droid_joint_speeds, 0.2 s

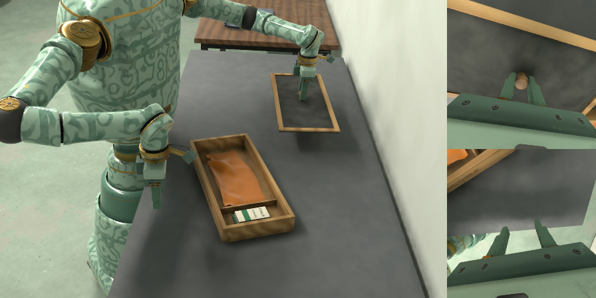R joints 70 78 -78 127 107 -98 48, 351 -346 141, 0 0 -100, 50 -87 0, 53. L joints 52 57 -48 93 107 -115 91, 476 389 116, -1 -1 -100, 46 -89 1, 25. Torso joints 354. Base. Camera 881 -1075 897, -36 74 -57, 89 45 2

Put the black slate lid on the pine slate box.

[0.00, 0.00, 0.00, 0.00, 0.00, 0.00, 0.00, 0.52, 0.15, -0.23, -0.30, 0.38, -0.01, -0.14, 0.84, 1.00, 0.000, 0.000, 0.000, 0.00]
